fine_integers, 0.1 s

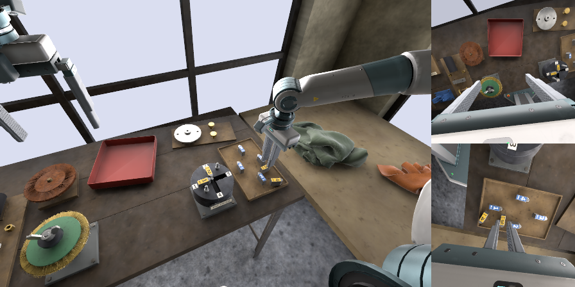R 490 -324 864, 0 1 -100, 98 18 0, 20. L 519 198 1123, 0 0 -100, 0 -100 0, 128. Base. Camera 133 -25 1388, 67 -20 -72, -29 -96 0
49012,-32357,86370,-20056,-24092,-13,2014,51932,19775,112332,-31397,1,30,12800,0,0,0

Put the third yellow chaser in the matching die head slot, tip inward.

48960,-32340,85895,-20067,-24079,-28,2014,51911,19794,112333,-31392,3,23,12800,10,0,1
